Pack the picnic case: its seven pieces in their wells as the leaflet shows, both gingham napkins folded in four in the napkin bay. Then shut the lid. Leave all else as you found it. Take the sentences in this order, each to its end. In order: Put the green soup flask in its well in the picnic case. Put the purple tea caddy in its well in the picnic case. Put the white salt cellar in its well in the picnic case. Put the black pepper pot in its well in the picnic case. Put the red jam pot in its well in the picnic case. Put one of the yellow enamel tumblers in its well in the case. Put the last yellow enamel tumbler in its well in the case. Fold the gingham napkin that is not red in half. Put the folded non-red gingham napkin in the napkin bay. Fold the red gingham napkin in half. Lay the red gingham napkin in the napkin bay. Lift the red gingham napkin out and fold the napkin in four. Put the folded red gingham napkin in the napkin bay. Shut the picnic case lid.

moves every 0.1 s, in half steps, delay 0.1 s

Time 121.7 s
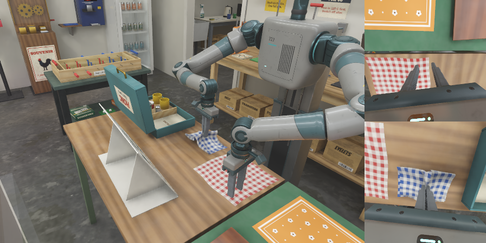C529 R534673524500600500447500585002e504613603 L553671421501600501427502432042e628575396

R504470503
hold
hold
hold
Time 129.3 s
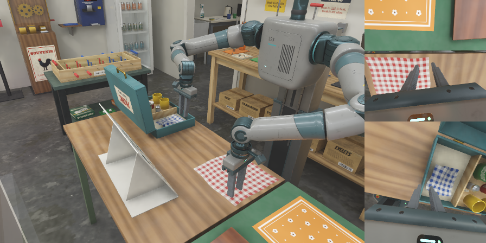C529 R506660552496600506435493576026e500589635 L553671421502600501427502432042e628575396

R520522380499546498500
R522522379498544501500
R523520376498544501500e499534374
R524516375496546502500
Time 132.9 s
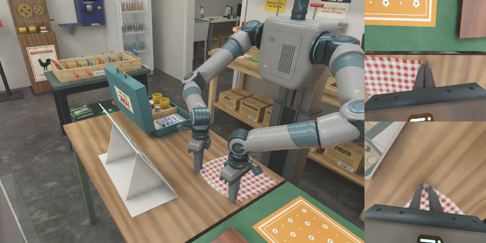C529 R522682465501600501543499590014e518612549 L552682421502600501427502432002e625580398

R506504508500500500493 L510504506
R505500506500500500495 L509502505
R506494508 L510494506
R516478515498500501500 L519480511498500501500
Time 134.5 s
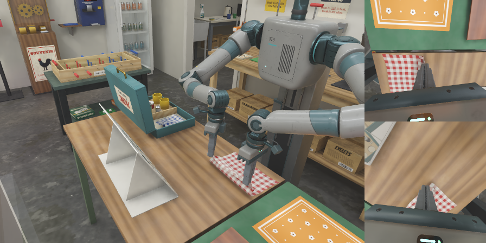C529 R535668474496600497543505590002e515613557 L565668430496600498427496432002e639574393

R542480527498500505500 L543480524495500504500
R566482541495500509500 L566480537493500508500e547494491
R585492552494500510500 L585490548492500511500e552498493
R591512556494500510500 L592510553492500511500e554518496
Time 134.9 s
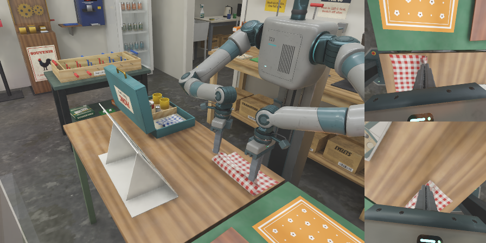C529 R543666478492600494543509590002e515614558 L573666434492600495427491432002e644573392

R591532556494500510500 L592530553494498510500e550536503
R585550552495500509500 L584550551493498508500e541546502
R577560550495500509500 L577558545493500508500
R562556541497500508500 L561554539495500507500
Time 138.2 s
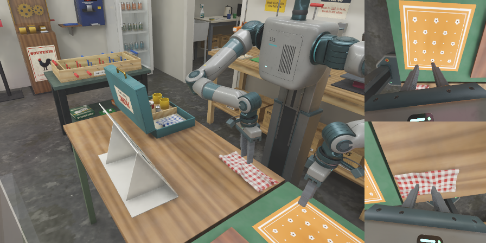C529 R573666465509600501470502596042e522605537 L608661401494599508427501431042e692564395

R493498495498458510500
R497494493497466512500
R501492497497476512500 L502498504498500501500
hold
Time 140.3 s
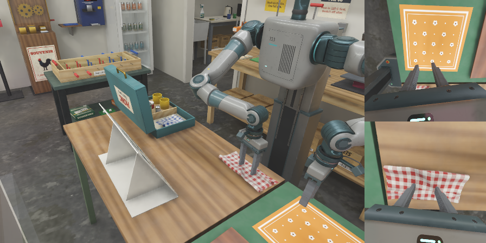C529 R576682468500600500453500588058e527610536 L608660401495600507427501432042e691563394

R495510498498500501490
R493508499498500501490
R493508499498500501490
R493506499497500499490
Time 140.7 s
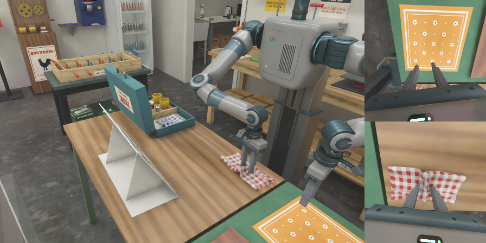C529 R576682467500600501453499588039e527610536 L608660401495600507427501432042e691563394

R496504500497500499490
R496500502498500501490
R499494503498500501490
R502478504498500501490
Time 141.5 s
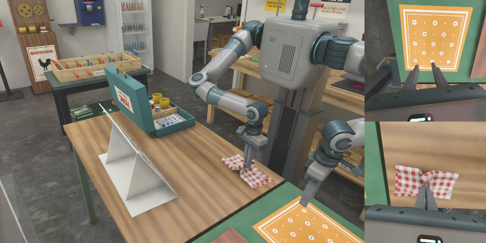C529 R576676468500600500453500588003e525608536 L608660401495600507427501432042e691563395

R504448505500500500500
R502468504
hold
hold
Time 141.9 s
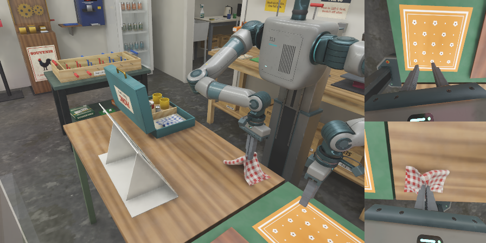C529 R576666468500600500453500588003e524603534 L608660401495600507427501432042e691563395

hold
hold
R501468502
R500434504
R488402512500492500500
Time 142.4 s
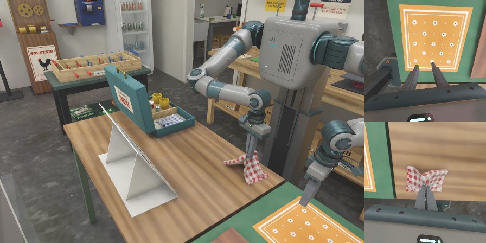C529 R576663468500600500453500588003e523602534 L608660401495600507427501432042e691563395

R474394524503482501500e458406496
R450410544504470503500e442402519
R429432561506462504500
R413456573506456504500
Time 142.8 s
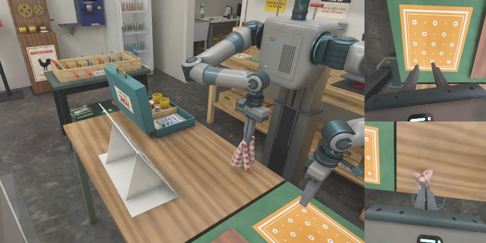C529 R569645474498600501440498580003e514586537 L608660401495600507427501432042e691563395

R407468578506454504500
R401476581507454505500
R398480584505454506500
R397482585505456506500
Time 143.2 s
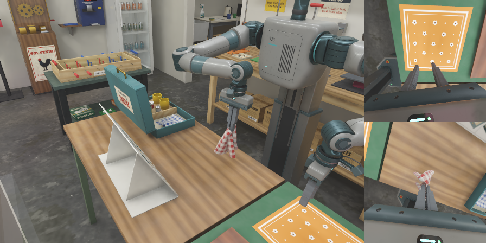C529 R554641486495600503422494562003e505580547 L608660401495600507427501432042e691563395

R395480586505458506500
R395480586505458506500
R395480586503460505500
R394480584503460505500
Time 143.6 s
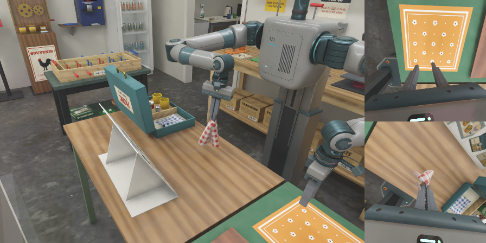C529 R533637502490599504407489536003e494573572 L608660401495600507427501432042e691563395

R394480584503462505500
R394480584503460507500
R394480584502460508500
R394482584502460508500
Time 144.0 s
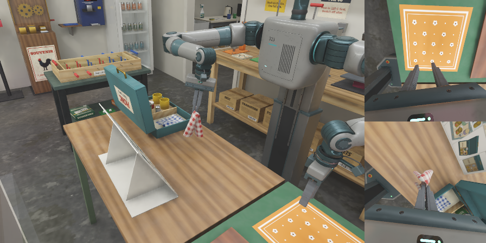C529 R516635515486599502402486516003e490570588 L608660401495600507427501432042e691563395

R396482583501460506500e500472629
R396480583499458507500e509472620
R395480581499456507500
R397482581500456509500
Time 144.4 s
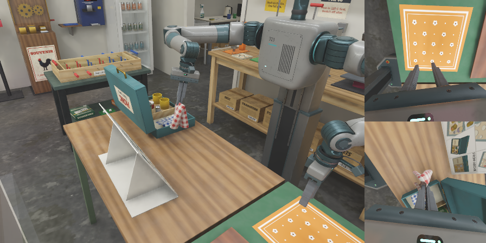C529 R497631529482598498402482491003e490565611 L608660401495600507427501432042e691563395

R398484580500456509500e525502608
R404486577497454508500e530500603
R408494573497454508500
R416516565497456508500
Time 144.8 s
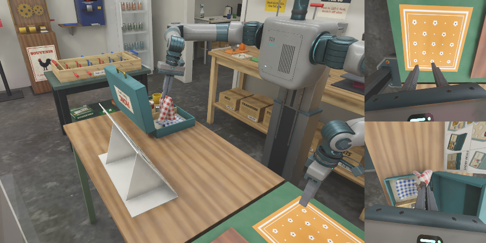C529 R477629545479597491411477461003e496563636 L608660401495600507427501432042e691563395

R428542554497458508500
R452580534495472509500
R474606515494486510500
R499624507494496510500
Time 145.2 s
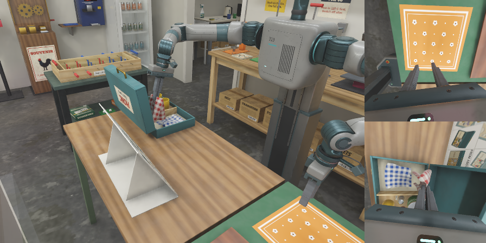C529 R467641552477596484421472446003e500568645 L608660401495600507427501432042e691563395

R516624510494500510500
R542614527495500509500
R565602542496500506500e527538538
R582586556e531526547
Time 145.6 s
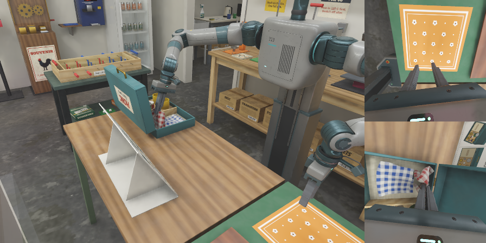C529 R470660554473595482422467446003e502576647 L608660401495600507427501432042e691563395

R588574560496500502500
R581556554
R565538544
R540518527
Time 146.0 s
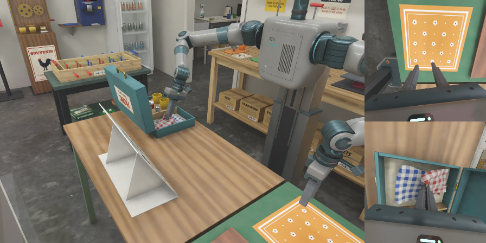C529 R486673565471594480423465447003e510580658 L608660401495600507427501432042e691563395

hold
R506500504
hold
hold
hold
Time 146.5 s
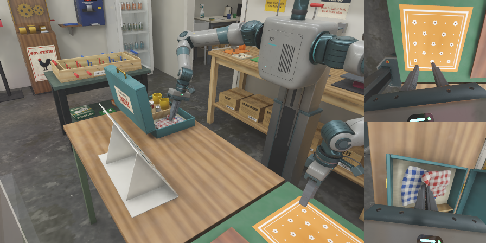C529 R488674566472594480423466447003e511581659 L608660401495600507427501432042e691563395

hold
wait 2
R501496502500500500523
hold
R503494501
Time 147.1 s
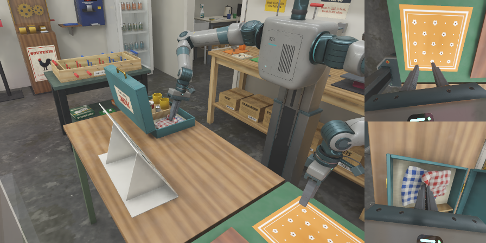C529 R488674566472594480423466447017e511581659 L608660401495600507427501432042e691563395

R504488503
R510462506502500499500
R514432511503498496500
R519400513508498489500
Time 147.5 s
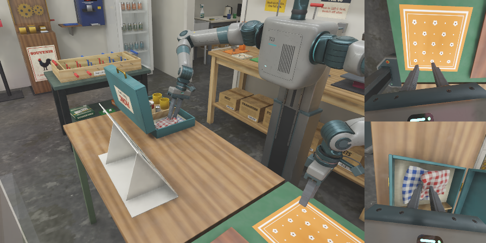C529 R489670567472594481423466446026e511580660 L608660401495600507427501432042e691563395

R518386514512500483500
R499402507512502483500e484454490
R477426502509504487500
R455424499
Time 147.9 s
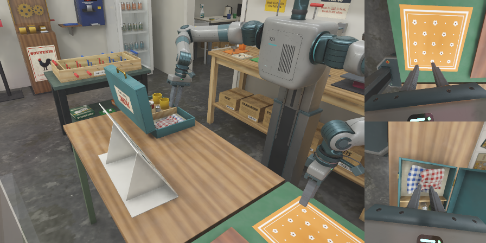C529 R490651568481597487420477445026e510570661 L608660401495600507427501432042e691563395

R442406499502502495500
R435388498
R428384499
R422388495
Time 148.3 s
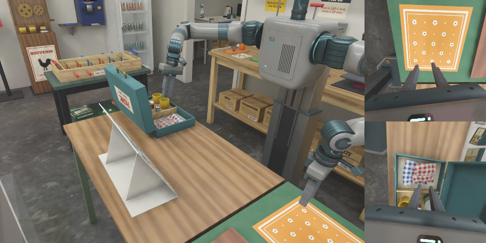C529 R478633568483598488419479446026e508564659 L608660401495600507427501432042e691563395

R415392494502500499500
R409400490e470464457
R404404490e471460449
R401408488e469462444
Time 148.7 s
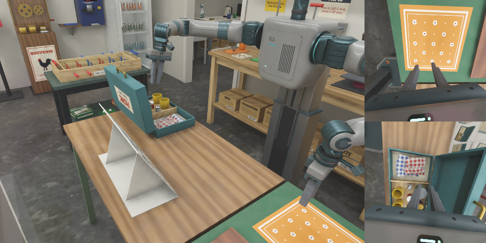C529 R464617567484598489419480445026e505560655 L608660401495600507427501432042e691563395

R397412485503498501500
R395418484
R391422481
R389426476502500499500
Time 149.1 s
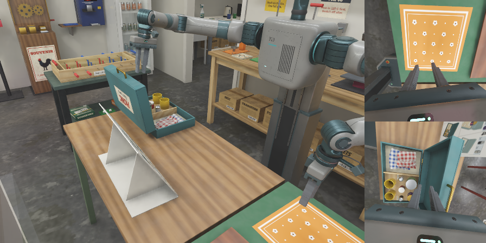C529 R446602564485598489419482444026e500553645 L608660401495600507427501432042e691563395

R391434472
R409462473
R434490478503498501500
R464504489
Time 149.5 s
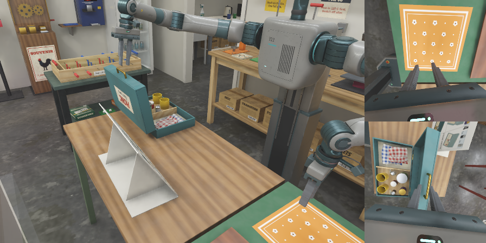C529 R428592559487599490419484444026e494548628 L608660401495600507427501432042e691563395

R483506497
hold
hold
hold
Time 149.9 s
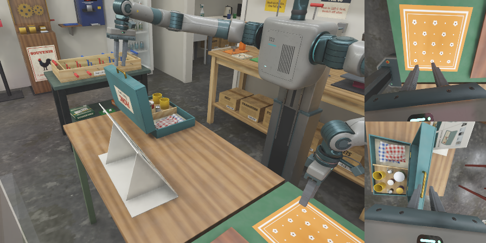C529 R424593558487599490419484443026e492547622 L608660401495600507427501432042e691563395

R504494500502492499512
R509484500505480496500
R514466502507468492500
R520456506511462490500
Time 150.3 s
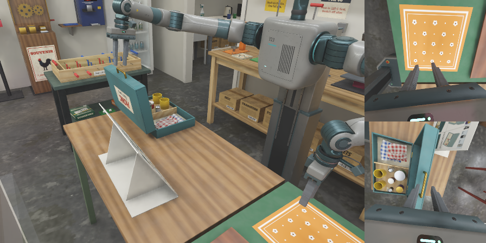C529 R425591558490599492425487435038e492546620 L608660401495600507427501432042e691563395

R536474511511458490500
R554506512510458493500
R569540514506456495500
R575560513506456495500
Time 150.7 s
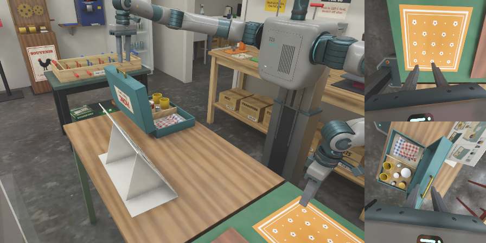C529 R432589559495600496441494419038e492544620 L608660401495600507427501432042e691563395

R578574514505456496500
R580582510505456496500
R579588507505454496500
R578590505505454497500
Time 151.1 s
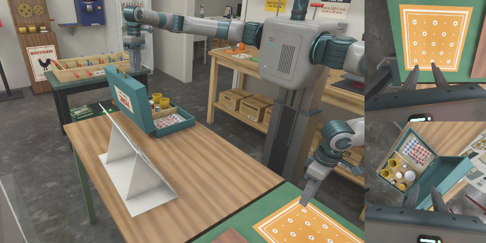C529 R445603561498600498465498406038e494551630 L608660401495600507427501432042e691563395

R575596504504454498500e508538531
R572600501504456498500e508534525
R566604499504456498500
R563606497505456497500
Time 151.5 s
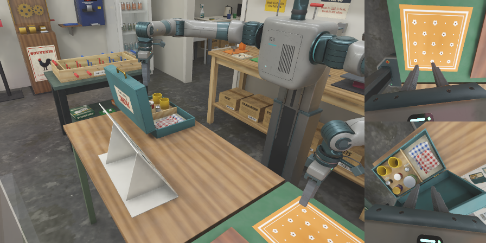C529 R458620561499600501493501400038e496558636 L608660401495600507427501432042e691563395

R556608491504456500500
R549612486504454500500
R541616483505454502500
R530616479505456502500
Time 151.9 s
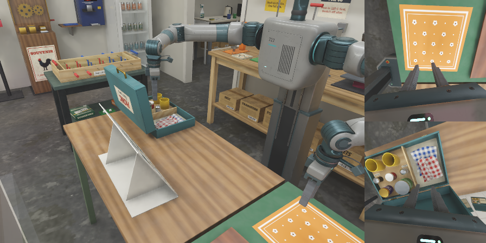C529 R467640559498600504521504402038e496565637 L608660401495600507427501432042e691563395

R522614476506456504500
R514608473506456504500
R508592474507456505500
R503572479508456507500
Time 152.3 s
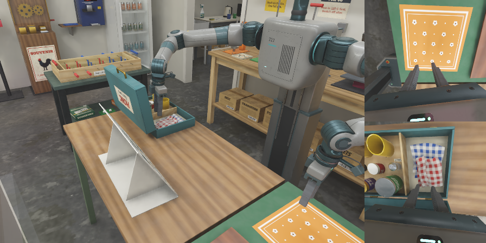C529 R471660554495600508547509412038e495575631 L608660401495600507427501432042e691563395

R502536486511456508500
R501508497511460510500
R502496504511466508500
R502498508508474507500
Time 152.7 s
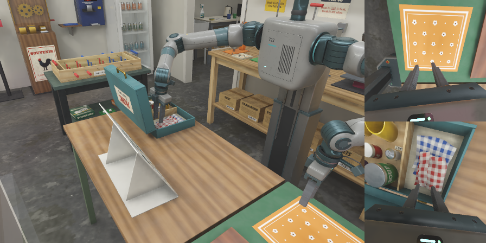C529 R471667552487599512567517428038e494578625 L608660401495600507427501432042e691563395

R502502508506484504500
hold
hold
hold
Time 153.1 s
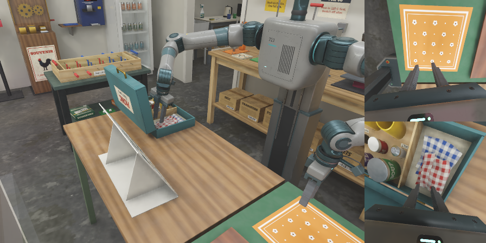C529 R471667553484598514573521435038e494578624 L608660401495600507427501432042e691563395

R498516505
R497532508498500501500e502510495
R495540509
R497536508
R497530508
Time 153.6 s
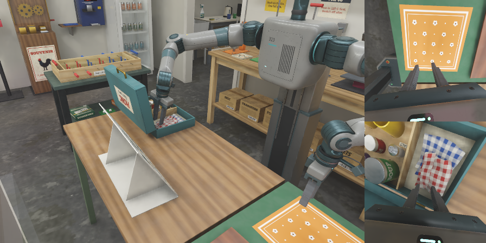C529 R470672553484598514573521435038e494579624 L608660401495600507427501432042e691563395

R498524505
R497516504
L501498502
hold
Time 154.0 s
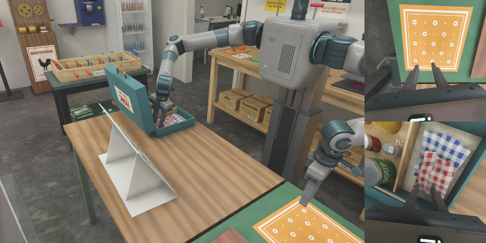C529 R470676554484598513573521435038e495581624 L608660401495600507427501432042e691563395

hold
R502498504500500500462
R500498504
R498500505
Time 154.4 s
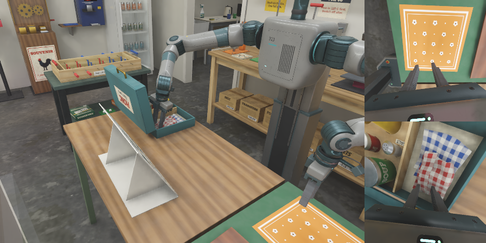C529 R469677554484598513573521435021e495581624 L608660401495600507427501432042e691563395

hold
R497500504
R497496504
R498476505496500497500
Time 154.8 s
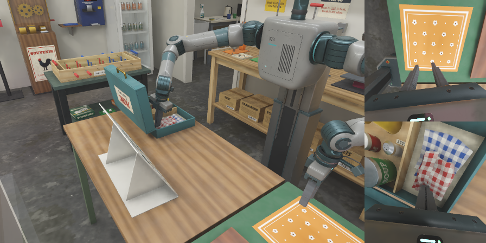C529 R469677555484598514573521435001e495581624 L608660401495600507427501432042e691563395

R499452507495500494500
R498426510491500491500
R499414512490498489500
R499420512491500491500
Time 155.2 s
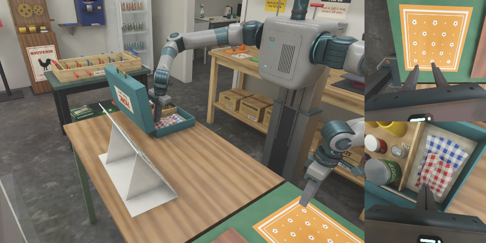C529 R468666556488599509574515435001e495576630 L608660401495600507427501432042e691563395

R502436508494500492500
R500462504
hold
R501496502
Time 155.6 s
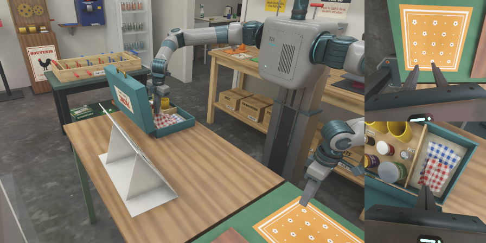C529 R468658557492599506575511434001e496573633 L608660401495600507427501432042e691563395

hold
hold
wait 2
R508468503498502496500
R514436506496504495500
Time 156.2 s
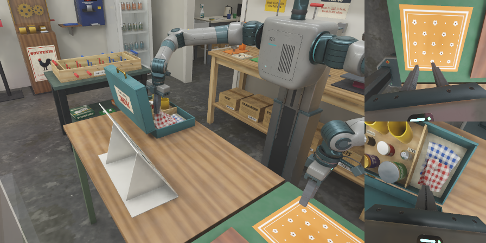C529 R468658557492599507575511434001e496572633 L608660401495600507427501432042e691563395

R521400508495504494500
R529382510494506492500
R530372508493506490500
R528368509493508490500e505446520
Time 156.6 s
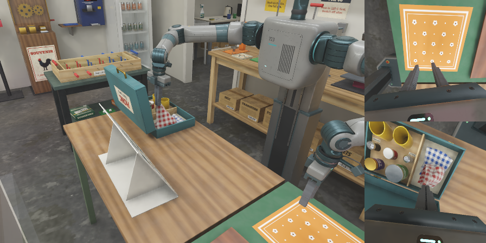C529 R471644558495600504573506432001e497567637 L608660401495600507427501432042e691563395

R528368507494508492500e502444514
R525368506497510493500e503444507 Le495498498
R522368505498512496500
R520366504499512498500
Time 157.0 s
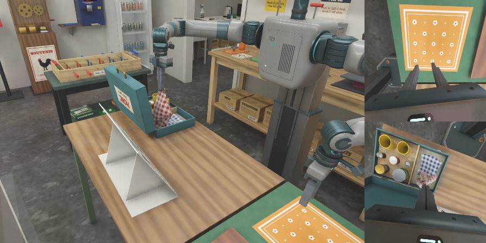C529 R476618559499600500569500428001e498555642 L608660401495600507427501432042e691562394

R517366503502512499500
R519368498502514499500
R525374483502516499500e493442468
R536384463499516498500e493428452
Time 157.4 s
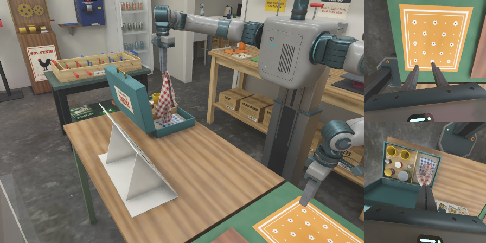C529 R479597559500600500564500423001e498548640 L608660401495600507427501432042e691562394

R546406434500518500500e490422434
R555430411500520500500e486432416
R561458395500520500500e484446401
R564476389499520498500e485460394
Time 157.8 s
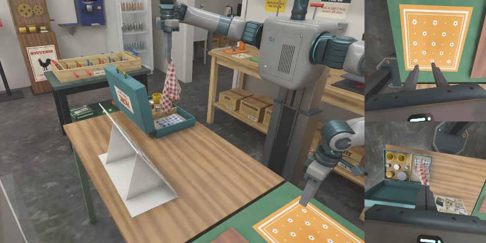C529 R487578546500600500554500416001e496533626 L608660401495600507427501432042e691562394

R563492386499520498500e486472392
R563504386497520499500e489480385
R561514387498522501500e493486388
R561518387498522501500e498490385
